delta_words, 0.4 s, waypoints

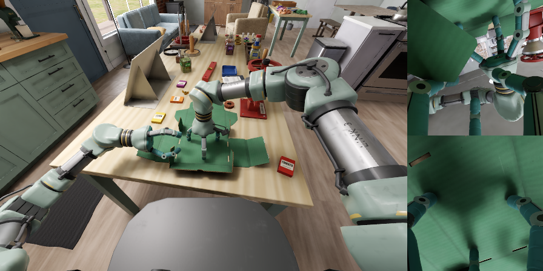R 1 500 410, 0 100 -5, -85 -2 -52, 123, tips 0 -71 146, 54 31 148, -66 36 146. L -92 399 351, 99 12 6, -8 22 97, 56, tips 0 38 147, 24 -24 146, -33 -19 146. Base. Head 0 47. Camera 1298, 0 73 68, 100 0 0

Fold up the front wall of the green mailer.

R right 1 down 11 near 5 tipnear 2 cw 1 tipleft 1 close 21t500506501i500500500m511495502 L down 14 away 26 tipaway 0 open 4t500500499i513510501m499500500 B500501500 E501500
